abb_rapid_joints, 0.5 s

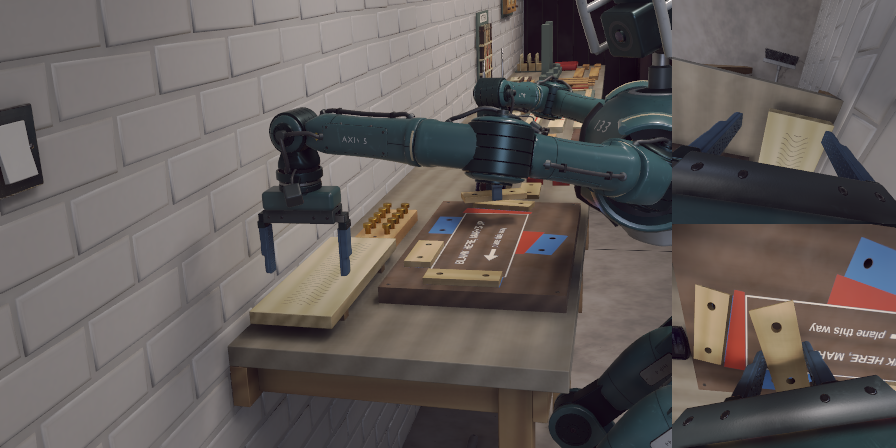R joints 96 55 -80 128 -78 100 -124, 339 -193 98, 0 -1 -100, -33 95 -1, 49. L joints 115 49 -113 64 107 -93 -78, 546 407 126, 0 -1 -100, 100 0 0, 110. Torso joints 253. Base. Camera 114 1540 523, 31 -91 -27, -95 -30 -6
T_ROB_R: MoveAbsJ [95.9,54.6,-79.7,128.2,-77.8,100.2,-124.2], vmax, fine, tool0;
T_ROB_R: g_MoveTo 48.9;
T_ROB_L: MoveAbsJ [114.8,49.3,-113.5,64.1,106.7,-93.3,-78.0], vmax, fine, tool0;
T_ROB_L: g_MoveTo 110.0;
Set_torso [252.8];
Set_base [0.0,0.0,0.0];

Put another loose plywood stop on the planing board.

T_ROB_R: MoveAbsJ [94.7,25.8,-79.3,132.7,-78.0,96.2,-133.2], vmax, fine, tool0;
T_ROB_R: g_MoveTo 37.9;
T_ROB_L: MoveAbsJ [114.9,49.2,-113.4,64.0,106.7,-93.5,-78.0], vmax, fine, tool0;
Set_torso [251.7];
Set_base [0.0,-0.2,0.0];
